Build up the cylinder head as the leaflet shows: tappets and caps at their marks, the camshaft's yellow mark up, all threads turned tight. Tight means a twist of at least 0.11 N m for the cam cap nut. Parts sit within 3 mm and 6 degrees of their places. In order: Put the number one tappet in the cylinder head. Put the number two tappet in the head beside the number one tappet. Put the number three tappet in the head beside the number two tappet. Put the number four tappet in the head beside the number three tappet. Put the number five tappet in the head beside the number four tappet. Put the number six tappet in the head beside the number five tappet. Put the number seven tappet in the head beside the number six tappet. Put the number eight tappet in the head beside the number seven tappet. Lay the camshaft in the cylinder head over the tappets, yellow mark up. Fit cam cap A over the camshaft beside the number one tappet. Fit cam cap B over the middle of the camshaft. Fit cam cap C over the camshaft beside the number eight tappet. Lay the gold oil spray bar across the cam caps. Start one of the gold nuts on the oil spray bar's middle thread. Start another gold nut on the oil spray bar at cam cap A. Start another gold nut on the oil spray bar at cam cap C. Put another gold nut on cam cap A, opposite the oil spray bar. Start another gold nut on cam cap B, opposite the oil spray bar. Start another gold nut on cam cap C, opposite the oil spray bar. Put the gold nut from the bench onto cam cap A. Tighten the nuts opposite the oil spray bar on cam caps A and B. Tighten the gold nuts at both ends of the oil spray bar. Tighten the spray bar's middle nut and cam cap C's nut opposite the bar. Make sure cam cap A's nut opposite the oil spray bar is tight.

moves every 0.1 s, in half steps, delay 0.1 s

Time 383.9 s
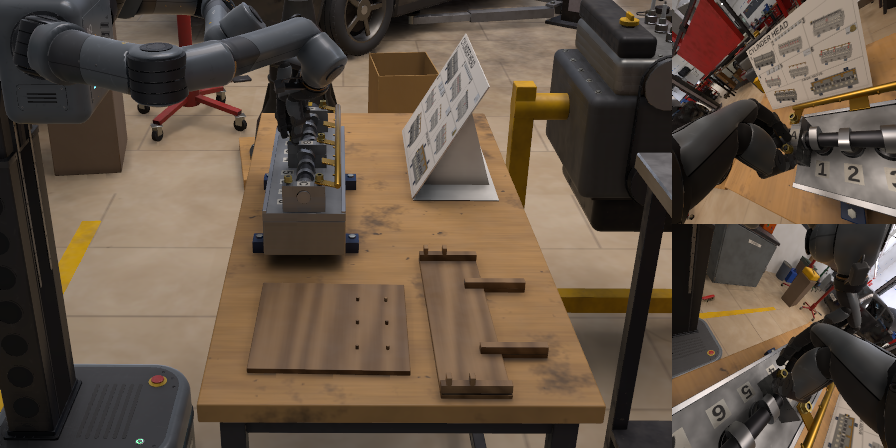C527 R481670689497600506442494581020t517529623i525565625m506565625r487540567e433615612 L480669741506600504418507443020t517471624i525435624m506435625r487460566e424629811

R505500505500406500500e547510590
R501500504500406500500
R498500502498412500500e530498584 L498500498
R498500502498446500500
R500500500498480500500
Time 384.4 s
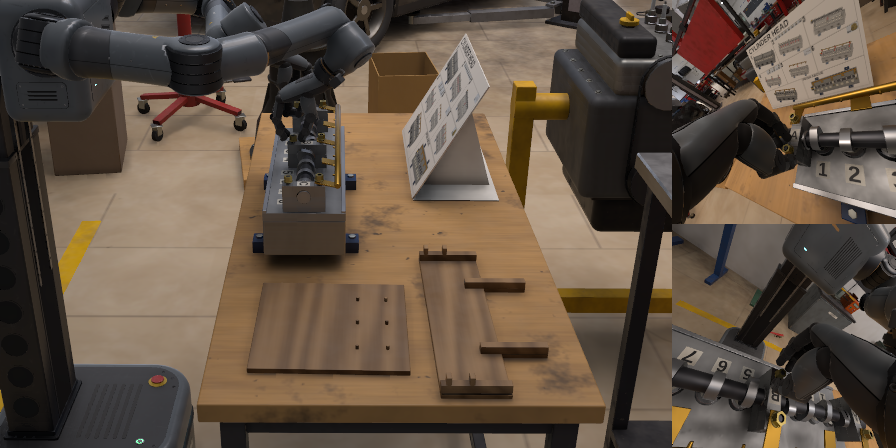C527 R481670690494600502402493520020t517529623i525565625m506565625r487540567e442616633 L481670742506600504418507443020t517471624i525435624m506435625r487460566e424628811

hold
hold
hold
hold
hold
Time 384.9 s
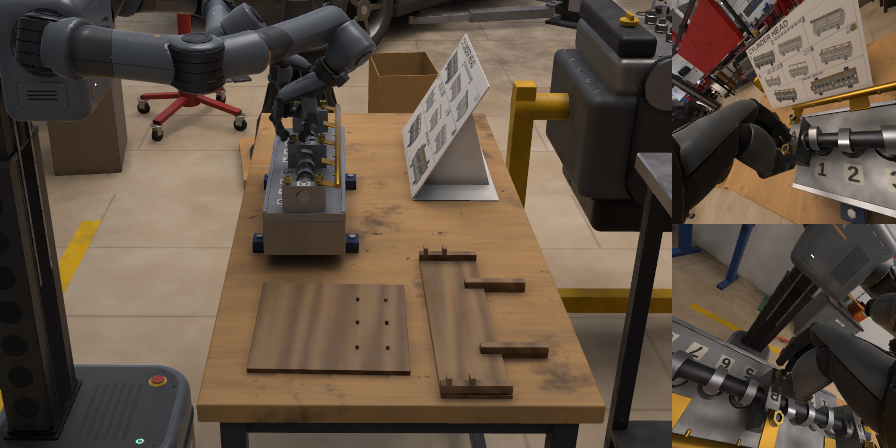C527 R481670689493600501402493518020t517529623i525565625m506565625r487540567e442616633 L481670742506600504418507443020t517471624i525435624m506435625r487460566e424628811

R498500502
hold
hold
hold
R500500500500504500500t500504500i499494500m500495500 L498500500500504500500t500495500i500504500m500505500
R502500500500506500500 L498500500500506500500
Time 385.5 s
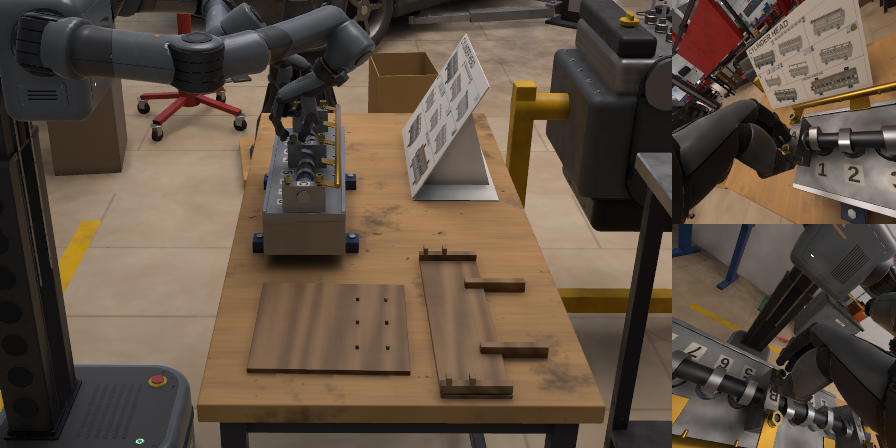C527 R481670690493600501402493519018t517529623i525564625m506564625r487540567e442616633 L481670742506600504418507444018t517470624i525435624m506436625r487460566e424628811

R500498500500506500500t500504501i499494500m500494500 L498500500500506500500t500495500i500504500m500505500
R500498500500506500500t500504500i500496499m500495499 L500500500500506500500t500495500i500504500m500505500
R500500500500508500500t500504500m500497500 L500500500500508500500t500497500i500504500
R500500500500512500500t500508497i500494498m500496498r500500499 L500500500498512500500t501494498i500502499m500503498
R500500500502520500500t501512496i499492498m500495498r500500497 L498500502500520500500t501489496i500505498m500504497r500500497
